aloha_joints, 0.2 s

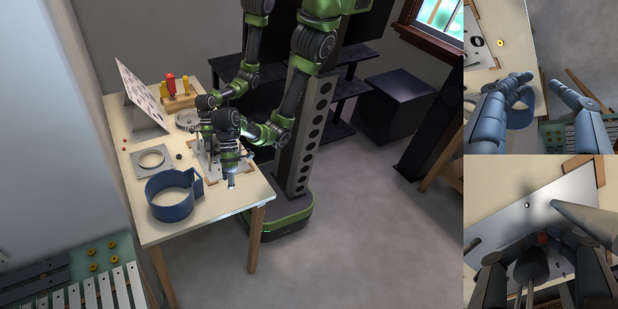R joints -31 2 102 24 -75 139, 437 41 836, -1 -4 -100, -31 -95 4, 20, tips 0 -18 144, 12 19 146, -12 19 146. L joints 19 16 120 -35 -107 -141, 482 420 1030, 0 0 -100, 23 97 0, 25, tips 0 22 146, 12 -20 147, -12 -20 147. Torso joints 644. Base. Camera 745 1065 1867, -27 -65 -71, -92 38 1
[0.328, 0.271, 2.087, -0.606, -1.875, -2.460, 0.20, 0.000, 0.022, 0.146, 0.012, -0.020, 0.147, -0.012, -0.020, 0.147, -0.545, 0.038, 1.779, 0.420, -1.310, 2.431, 0.16, 0.000, -0.018, 0.144, 0.012, 0.019, 0.146, -0.012, 0.019, 0.146, 0.644, 0.000, 0.000, 0.000]

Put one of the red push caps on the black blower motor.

[0.328, 0.272, 2.086, -0.606, -1.875, -2.460, 0.20, 0.000, 0.022, 0.146, 0.012, -0.020, 0.147, -0.012, -0.021, 0.147, -0.546, 0.038, 1.774, 0.419, -1.309, 2.430, 0.22, 0.000, -0.026, 0.146, 0.012, 0.019, 0.146, -0.012, 0.019, 0.146, 0.643, 0.000, 0.000, 0.000]
